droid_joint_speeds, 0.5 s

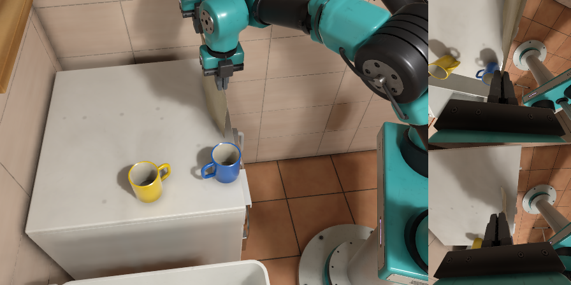R joints -9 42 68 -20 73 -103, 741 -248 229, 3 2 -100, -88 -47 -3, 2. L joints -34 42 84 -20 66 161, 627 -43 229, 3 1 -100, -89 -46 -3, 2. Camera 463 618 898, 16 -57 -80, -97 -24 -3

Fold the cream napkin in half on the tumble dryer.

[-0.02, 0.17, -0.28, 0.01, 0.07, -0.02, 0.95, 0.08, 0.07, -0.14, -0.06, 0.03, -0.08, 0.94]
